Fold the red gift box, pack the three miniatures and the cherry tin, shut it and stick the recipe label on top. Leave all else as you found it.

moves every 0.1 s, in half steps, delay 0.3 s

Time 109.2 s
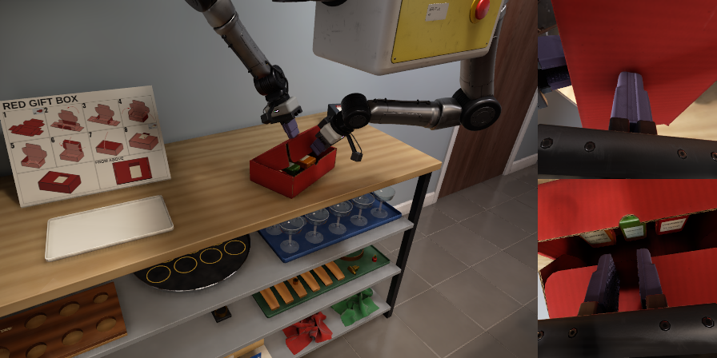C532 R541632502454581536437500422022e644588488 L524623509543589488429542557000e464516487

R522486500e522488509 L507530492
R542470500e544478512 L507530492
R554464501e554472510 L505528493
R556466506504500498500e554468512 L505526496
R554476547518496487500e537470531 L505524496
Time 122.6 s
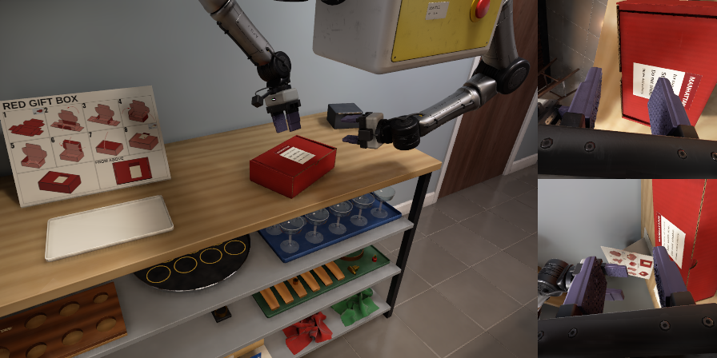C532 R561613507423521560517598487050e665568507 L518611497525592470441539571050e459507485

done
